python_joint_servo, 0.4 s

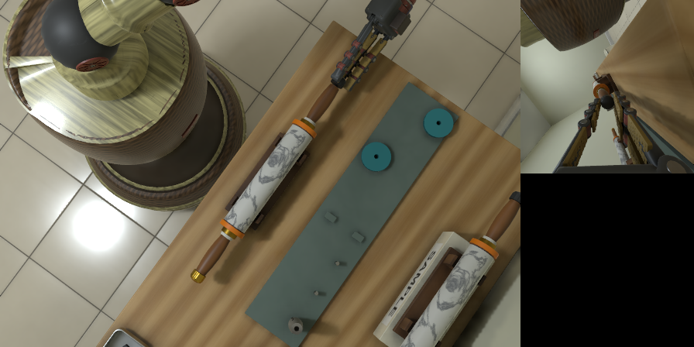R joints -53 55 23 70 -36 104 99, 422 259 66, -3 -98 -20, 45 16 -88, 27. Torso joints 245. Base. Camera 467 -99 1352, -6 7 -100, 83 56 -1
arm.servo_j([-0.922, 0.959, 0.410, 1.230, -0.620, 1.809, 1.723])
arm.gripper.move(0.027)
torso.move(0.245)
base.move(0.000, 0.000, 0.000)

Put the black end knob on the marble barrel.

arm.servo_j([-0.921, 0.966, 0.385, 1.255, -0.616, 1.795, 1.751])
arm.gripper.move(0.037)
